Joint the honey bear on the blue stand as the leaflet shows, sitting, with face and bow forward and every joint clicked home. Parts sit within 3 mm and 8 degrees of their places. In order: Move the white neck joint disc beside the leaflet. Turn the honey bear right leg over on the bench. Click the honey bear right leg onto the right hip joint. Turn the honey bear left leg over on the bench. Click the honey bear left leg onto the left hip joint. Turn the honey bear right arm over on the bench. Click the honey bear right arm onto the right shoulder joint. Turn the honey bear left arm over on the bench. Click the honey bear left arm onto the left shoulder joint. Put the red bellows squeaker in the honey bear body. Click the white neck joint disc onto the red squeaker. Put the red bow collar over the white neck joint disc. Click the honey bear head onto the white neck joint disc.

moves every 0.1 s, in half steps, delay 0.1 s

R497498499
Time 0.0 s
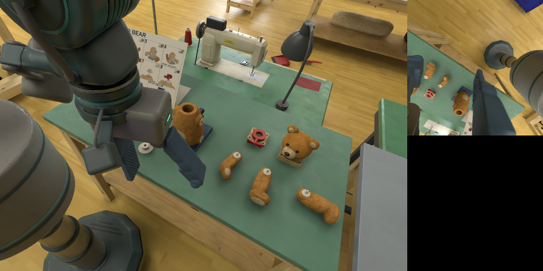C548 R478576296499600500402499518090e402458317

B496503500
B487510500
B474519500
B463528500
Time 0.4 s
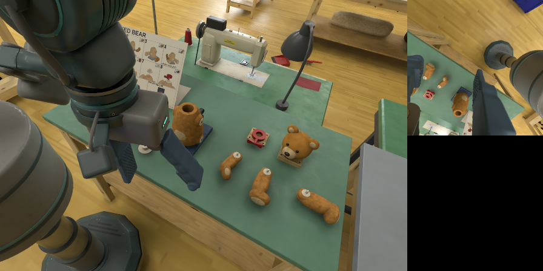C548 R476576294499600500402499518090e400458315

B454534500
B451537500
B451535501
B457531501
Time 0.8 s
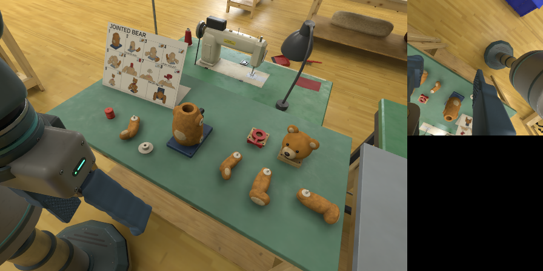C548 R458575278500600500402499518090e384458301

B466525500
B479516500
hold
hold
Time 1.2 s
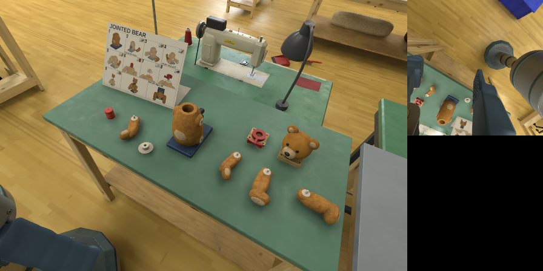C548 R447575267500600501402500518090e373458289

hold
hold
hold
hold
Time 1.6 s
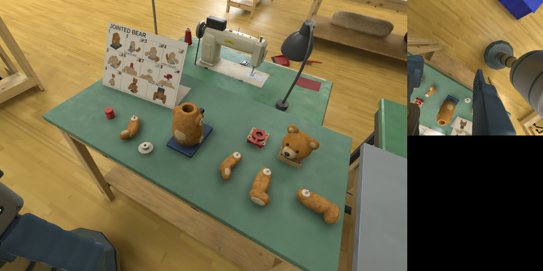C548 R448576268499600500402499517090e372458289

hold
hold
R499506510500496500495
R498516524500488500479
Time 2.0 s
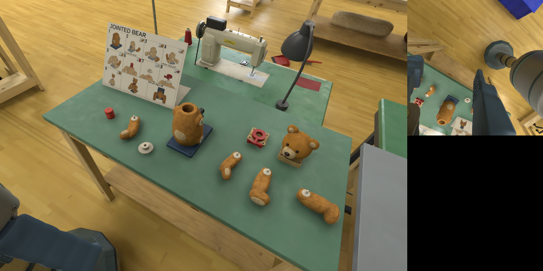C548 R448576268499600500402499517090e372458289

R499532547500478500500
R500548567500468500465
R501564590500458500500
R503574602502452499493
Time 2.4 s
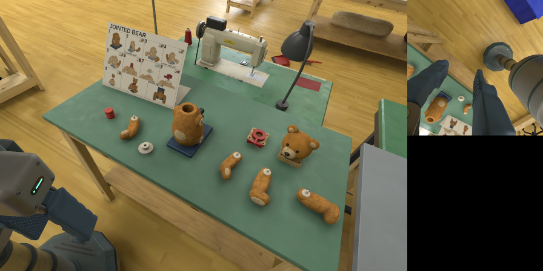C548 R448583278499600500400499500053e375459291

R504580606502450499500
R502580607502450499500
R503578609502450499500
R503578609502448499500
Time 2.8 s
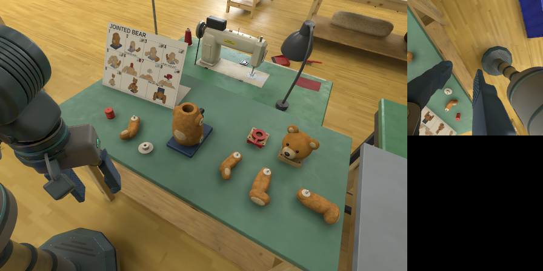C548 R449600300499600499406499466046e385463298

R502578607502448499500
R502578607502448499500
R504578606502450499500
R504580606503450498500
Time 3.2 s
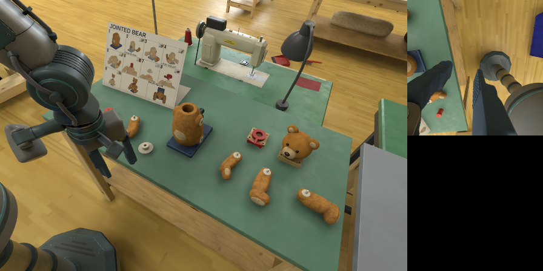C548 R450616321499600499424498435046e397471309

R504580606503450498500
R504578606503448498500
R504578606502448499500
R504578606502448499500
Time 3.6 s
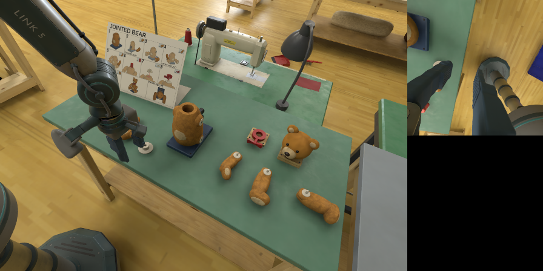C548 R451632343499600499451499413046e407483324

R504578606502450499500
R504576606503450498500
R504570595503454498500
R503560581503462498500
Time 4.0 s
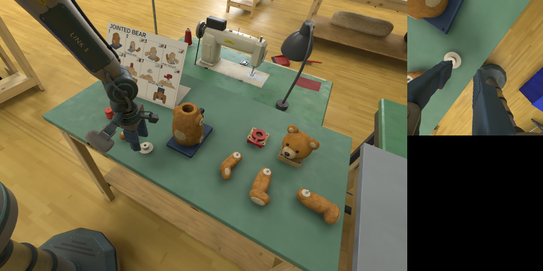C548 R452648364499600499484499401046e412498340

R503538554502474499500
R501520530502484499500
R500506512
R499502505502496499500
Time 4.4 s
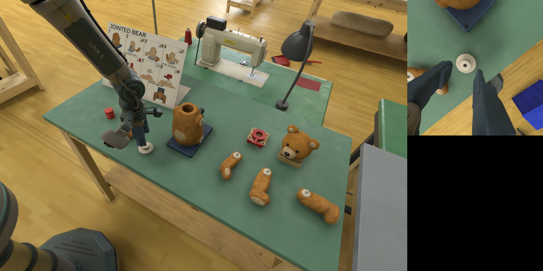C548 R452656374499600499501499400046e414508348

R500500504
R499500503
hold
hold
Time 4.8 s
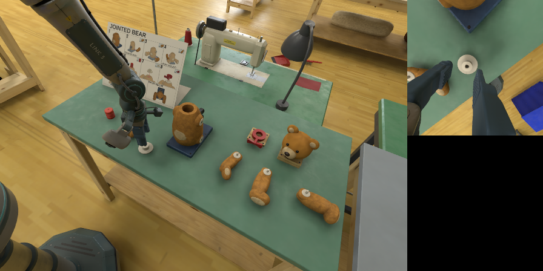C548 R453657375500600500502500400046e414509349

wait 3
R496494498
R495494496
hold
hold
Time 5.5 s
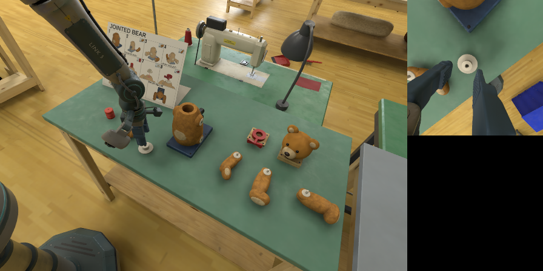C548 R452656375500600500502500400046e414508349

hold
R497508499
R498522501
R498542504
R499552505502500499497
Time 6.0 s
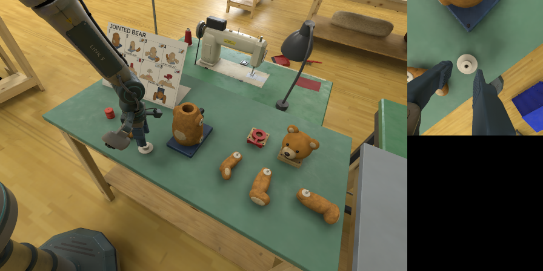C548 R452659375500600500502500400046e414510349

R496550505
R499538505500500500496
R498522504
R498512501
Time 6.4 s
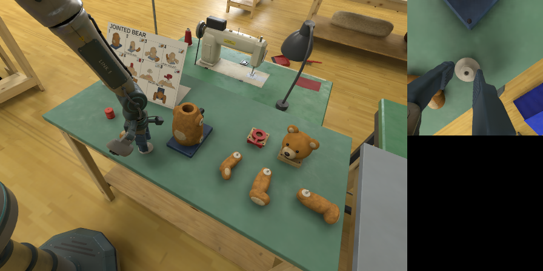C548 R452668376499600500502500400042e417518352

R498502501
hold
hold
R496498498502500499460
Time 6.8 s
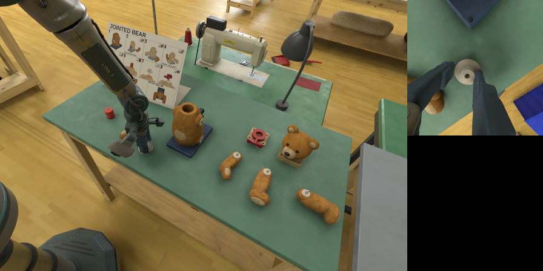C548 R452670377499600500502500400042e417520353

R498498497502500499460
R498496497500500500460
R499496498500500500469
hold
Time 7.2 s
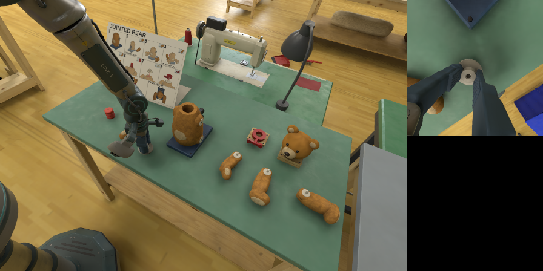C548 R452670377500600500502500400027e417520352

R497498499
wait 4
R498492501
R500484507501498497500
R501472525502496496500
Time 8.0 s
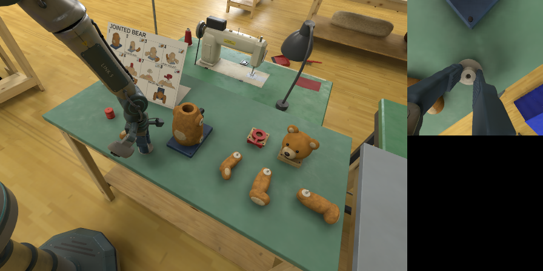C548 R452670377500600500502500400027e417520352

R499462547503494494500
R501456578505490493500
R498456600507488492500
R494460617508490493500
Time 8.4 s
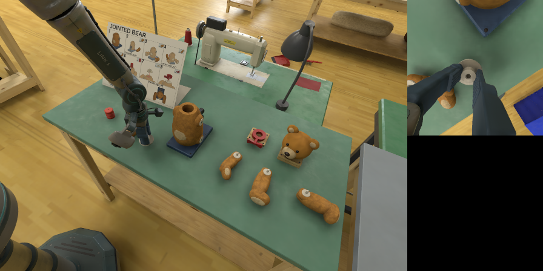C548 R453664386503600502506502400027e413516356

R485468622507492496500
R477480624
R466494621501502502500
R459510614497508506500
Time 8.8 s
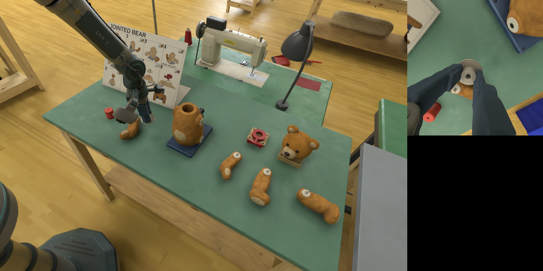C548 R451658410506600506512505401027e406517365

R457524601495512507500
R463536579495512507500
R469542555497510506500
R480538530498506504500
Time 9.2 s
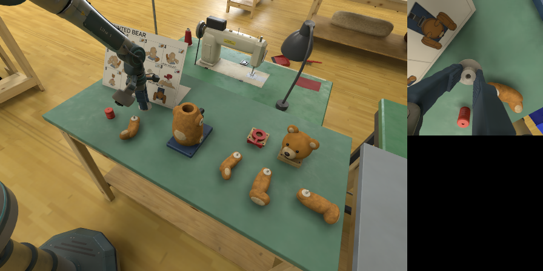C548 R443663431502600501504501400027e399531376

R490530510
R497518502
R497508499
hold
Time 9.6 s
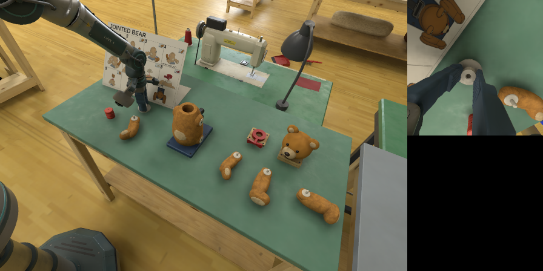C548 R441670435500600500502500400027e399539379

hold
hold
R498498497500500500513
hold
hold
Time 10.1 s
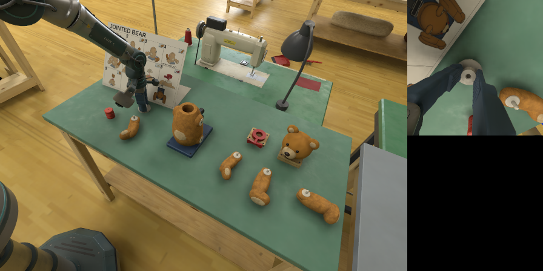C548 R440670435500600500502500400027e398540379

hold
R497494499
R498488497
R497480495
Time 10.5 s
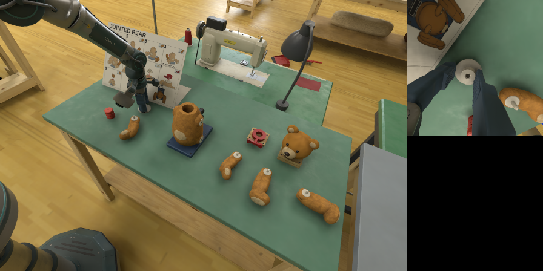C548 R441670435500600500502500400040e399540379

R499462491
R501442486500502500509
R507426468498504501500
R515422445496506500523
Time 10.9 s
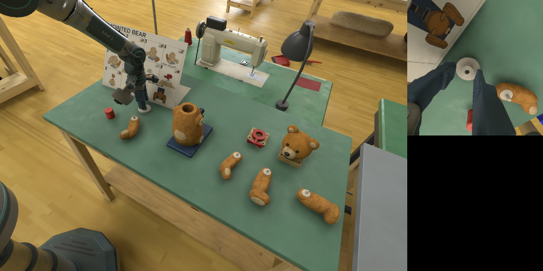C548 R441664434500600500501500400040e398533378

R527428415494508501500
R536436394493512500508
R542444381491514501500
R546446379492516498500
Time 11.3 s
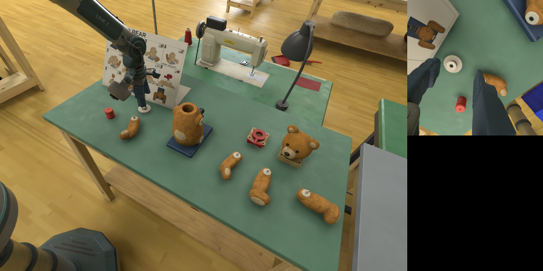C548 R446650419500600497496497400071e401518370

R549446377492516498500
R552446378494516497500
R557446379494516497500
R558446381494518494500
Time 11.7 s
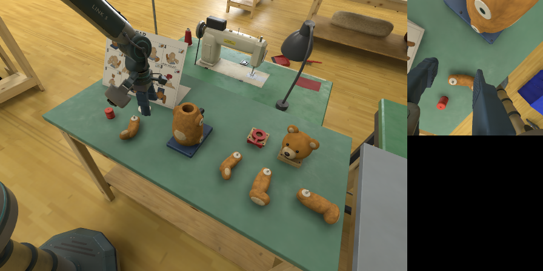C548 R456640395501600493485493401071e406505357

R561444382495518491500
R562444383497518490500
R566444386498518489500
R568446387498520489500
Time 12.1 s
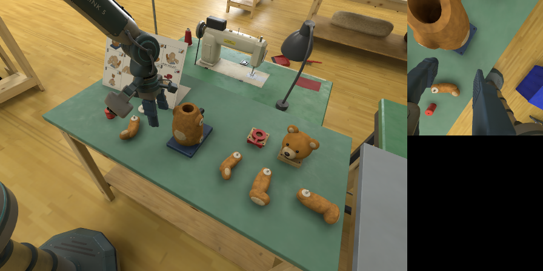C548 R468629372505599491473493404071e409496343

R569446388497518488500
R571444387496518486500
R572442389498518485500
R571444392498518485500
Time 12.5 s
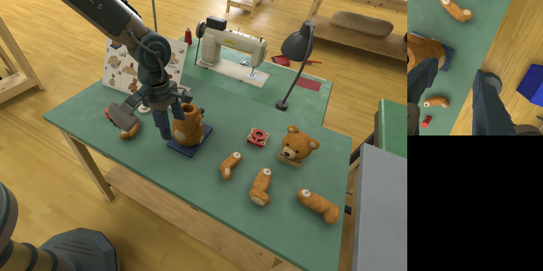C548 R483619350511599490460495408071e411490329

R566448402498516485500
R557456414498514485500
R540468438498510489500
R525478460499506494500
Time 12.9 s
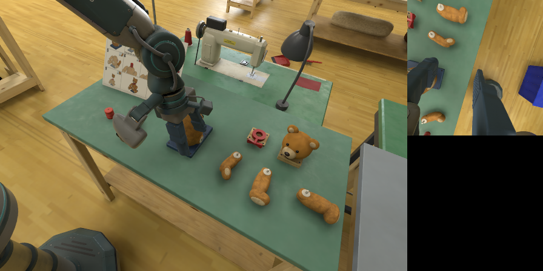C548 R496609331519597488450499413071e412486319

R511488482498502497500
hold
hold
hold
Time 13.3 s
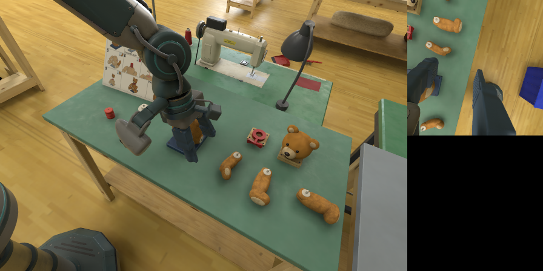C548 R500607326522597487448500415071e412486316

hold
B500498500
B501493500
B502484500
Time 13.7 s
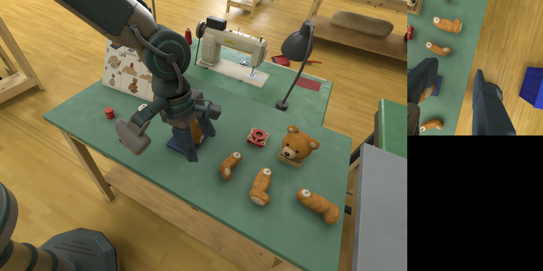C548 R500607326522597486448500415071e412486316

B503475500
B504466500
B506458500
B507451501
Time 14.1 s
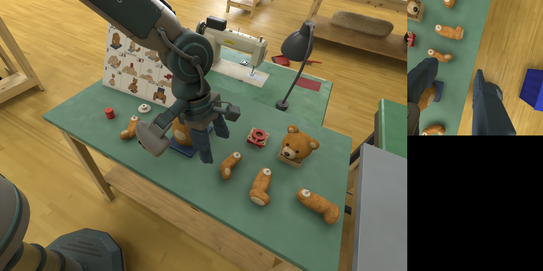C548 R511607325522597486448500415071e421486316

R497496499 B507445501
B507440501
B508436500
B509434500
